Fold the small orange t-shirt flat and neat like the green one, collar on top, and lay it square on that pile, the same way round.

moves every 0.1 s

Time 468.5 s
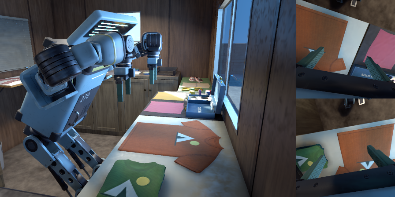C516 R476559460500600501516499599110e440517394 L507555530500600500515500599110e496513605

hold
R501500500 L500500500500496500500
R502500501500499500500 L500501500500489500500
R504501501499499499500 L499502499500485500500
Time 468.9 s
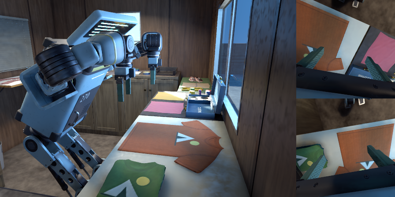C516 R477559460500600501515499599110e440517395 L507555529500600500508500600110e496512605

R506501502 L499503499500485500500
R508501503500500499500 L498504499500485500500
R510501503500500498500 L498505498500484500500
R513502503500500498500 L497506497500483500500
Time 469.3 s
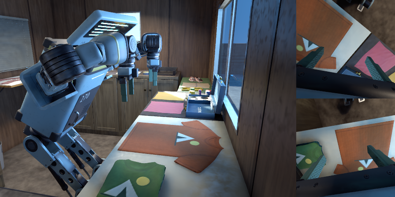C516 R481559462503600500515500599110e443517396 L506557529500600500480500598110e495512605

R515503504500500498500 L497508497500483500500e499497499
R517504505500501497500 L497509497500483500500e499497499
R518505506499501497500 L496509497500483500500e499497499
R519505506499500497500 L496510497500483500500
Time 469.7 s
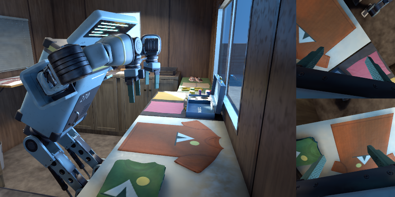C516 R489561464506600499516500599110e447517399 L504561527500600500455500589110e495511604

R522505506500500496500 L495510496500483500500
R523507506500500496500 L495512495500483500500
R524508507499500496500 L495512496500483500500
R525508508499501495500e512498511 L495513496500482500500
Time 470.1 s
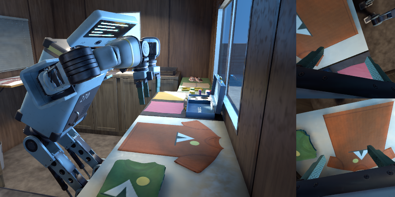C516 R499564467512599498516500599110e452519403 L502566525500600500433500574110e496511602

R526509508500501495500 L494513496500482500500
R527509508500500496500 L494513495499482500500
R528510508499500496494 L494514494500482500494
R529511509499501495500 L494515494500482500500
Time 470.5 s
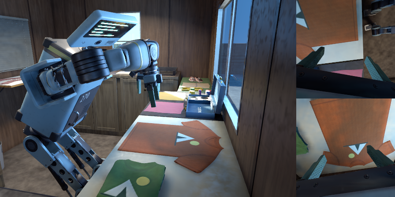C516 R511568470518598497517500599104e458519408 L500572523500600500415500553104e496512600

R529512509499501495490 L494515495500482500490e500498494
R530512509500500495500 L494515495500482500500
R530512509500500494494 L494514494500481499494
R531513509499501494500 L494515494500481500500
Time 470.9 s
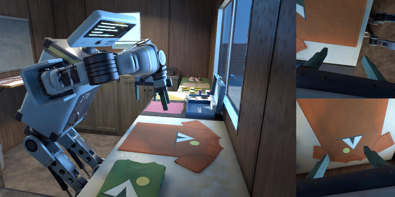C516 R523573473525597496518500598092e465522414 L497578521500600500405500530092e496511597

R531514509499501495494e513505516 L493515495499482500494
R531515509499500495500e513505517 L493516495499482500500
R530514509499500495494 L494515495500481500494
R530515509499501495500 L494515494500481500500
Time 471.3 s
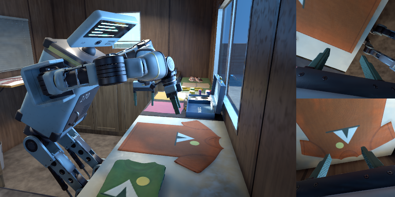C516 R537579477531595494519500598080e471525422 L494585519500600500400500502080e497513594

R530515509500501495494 L494515494500482500494
R529515509500500495500 L494515495500482500500
R529516508499500495494 L494514495500482500494e500499491
R528516508499500495500 L493514495500482500500
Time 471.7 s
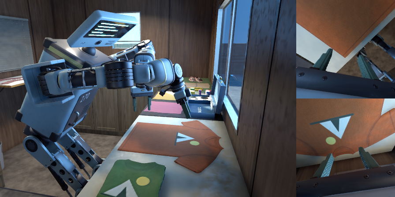C516 R551587481538592492519500598068e476530430 L491592516500600500404500471068e498513590

R527515508499500495494 L494513495500482500494
R526515508499501495500 L495513495500482500500
R525515508500501495494 L495513495499482500494
R524514507500500496500 L495512496499482500500
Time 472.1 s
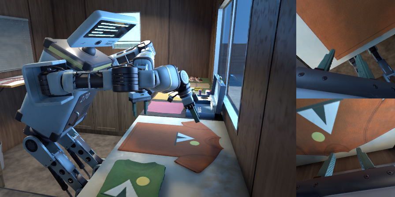C516 R563594484544589491520500598056e480536439 L489598514500600500416500445056e498515586

R523513507499500496500 L495511496500482500500
R521514507499500496500 L495511496500483500500
R520513506499500496500 L496510496500483500500
R519512505499501497500 L496509497500483500500e499499491
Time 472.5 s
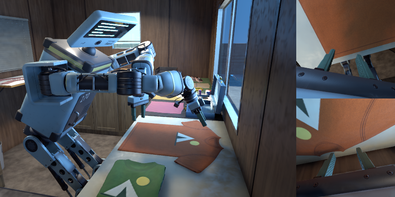C516 R571599487549587490520500598056e483541448 L487602512500600500431500427056e498516582

R517511505500501497500 L496508497500483500500e498496491
R514510505500500497500 L497507497500483500500e499499493
R512509504 L497507498500484500500
R511507503500500498500 L498505498500484500500
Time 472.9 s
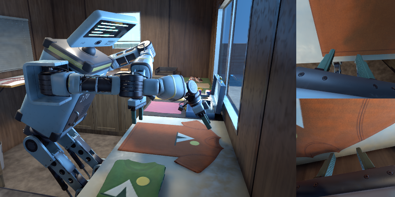C516 R578604489551585489521500598056e484545457 L486606511500600500455500411056e498515579

R509506503 L498504499500484500500
R506505502 L499503499500485500500
R504503502499500499500 L499502499500485500500
R503501501 L499501499500489500500
